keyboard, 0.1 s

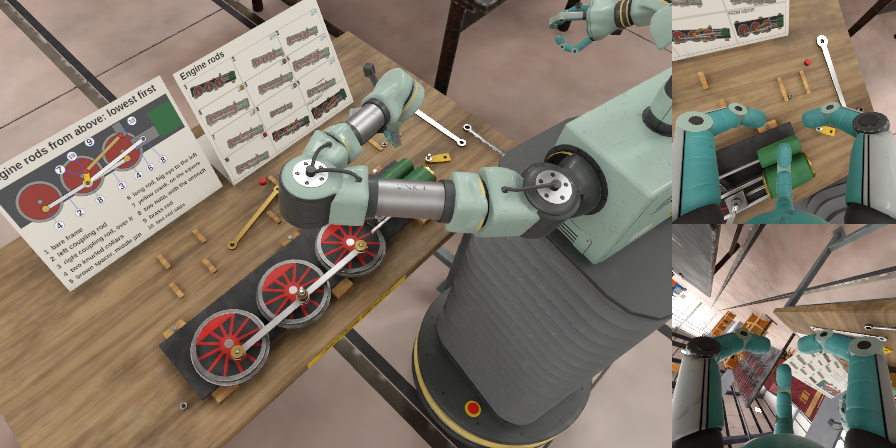R 544 859 1131, -69 58 44, -43 16 -89, 34, tips 0 -25 133, 22 13 133, -21 12 133. L 96 884 847, -5 84 55, 56 -43 71, 44, tips 0 30 132, 26 -15 133, -26 -15 133. Base. Camera 1071, 0 84 54, 100 0 0

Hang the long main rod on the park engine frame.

L> d10 f7 w17 k2 e1 x1
